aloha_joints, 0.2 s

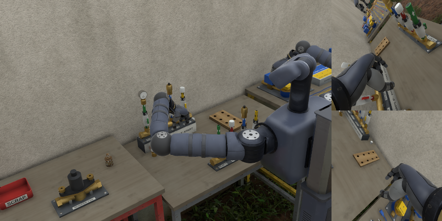R joints 98 81 -79 102 100 -71 -7, 503 -389 255, 0 1 -100, 87 49 1, 23, tips 15 21 124, 15 73 126, 6 43 74, -10 40 66, -22 39 59. L joints 93 56 -88 90 119 -66 -63, 558 222 179, 18 0 -98, -1 100 -1, 34, tips 15 -13 124, 15 -80 125, 7 -44 74, -10 -40 66, -21 -39 60. Torso joints 596. Base. Camera -756 1034 1173, 75 -42 -50, -53 -85 -8
[1.627, 0.976, -1.539, 1.579, 2.073, -1.157, -1.098, 0.35, 0.015, -0.013, 0.124, 0.015, -0.080, 0.125, 0.007, -0.044, 0.074, -0.010, -0.040, 0.066, -0.021, -0.039, 0.060, 1.709, 1.415, -1.374, 1.787, 1.751, -1.246, -0.125, 0.24, 0.015, 0.021, 0.124, 0.015, 0.073, 0.126, 0.006, 0.043, 0.074, -0.010, 0.040, 0.066, -0.022, 0.039, 0.059, 0.596, 0.000, 0.000, 0.000]

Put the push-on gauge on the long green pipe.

[1.578, 0.975, -1.537, 1.431, 2.102, -1.179, -1.285, 0.35, 0.015, -0.013, 0.124, 0.015, -0.080, 0.125, 0.007, -0.044, 0.074, -0.010, -0.040, 0.066, -0.021, -0.039, 0.059, 1.710, 1.414, -1.373, 1.785, 1.751, -1.249, -0.125, 0.23, 0.015, 0.021, 0.124, 0.015, 0.073, 0.126, 0.006, 0.044, 0.074, -0.010, 0.040, 0.066, -0.021, 0.039, 0.059, 0.595, 0.000, 0.000, 0.000]
